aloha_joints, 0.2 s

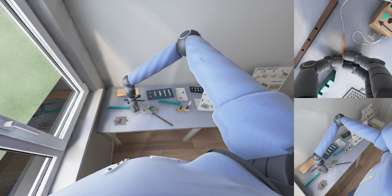R joints 90 6 -127 97 -54 -5 -29, 656 75 4, 1 0 -100, -88 -47 0, 0, tips 0 -12 159, 15 9 160, -15 8 160. Torso joints 718. Camera 132 -9 844, 61 -5 -79, -9 -100 0
[1.571, 0.109, -2.209, 1.689, -0.938, -0.081, -0.502, 0.00, 0.000, -0.012, 0.159, 0.015, 0.009, 0.160, -0.015, 0.008, 0.160, 0.718]

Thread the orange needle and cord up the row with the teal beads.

[1.571, 0.109, -2.209, 1.689, -0.938, -0.081, -0.502, 0.07, 0.000, -0.019, 0.159, 0.015, 0.017, 0.160, -0.015, 0.017, 0.160, 0.718]
